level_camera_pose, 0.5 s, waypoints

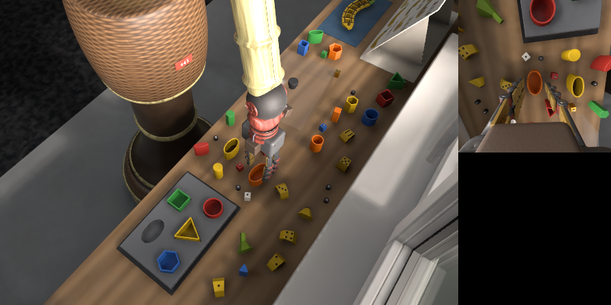R 63 860 479, 0 100 0, -75 0 66, 49. Base. Camera 1684, -2 85 52, 100 2 0
R516715370500600500425500566049 B500500500

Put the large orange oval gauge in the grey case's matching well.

R515721370500600500425500566049
